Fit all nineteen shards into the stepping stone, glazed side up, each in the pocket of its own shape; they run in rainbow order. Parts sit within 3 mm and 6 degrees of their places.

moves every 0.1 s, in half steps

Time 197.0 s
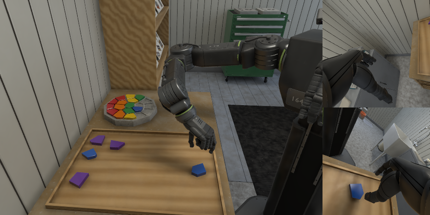C530 R531616386500600500587500451033t512508605i513570606m506536562r492534555l482533550e525566467 L568548334500600500578500563081t513510603i518411604m503410605r489410602l476412586e653492309

R504556499e499558496 L504556501e482554501
R502552499e499556496 L504554499e482554503
R502550499e499556496 L504550499e485554505
R502538499e499550496 L504538499e485550507
R504522501 L504522499e485534505
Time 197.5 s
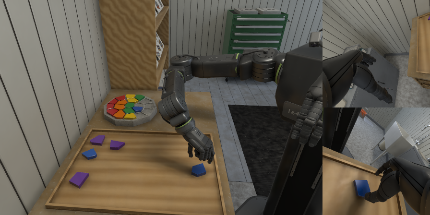C530 R530626386500600500587500451033t512508605i513570606m506536562r492534555l482533550e524577467 L568558334500600500578500562081t513510603i518411604m503410605r489410602l476412586e654503309

hold
hold
hold
hold
R502502499500494500500t500495500i500506500
R502502499500484500500e493500483 L504502501
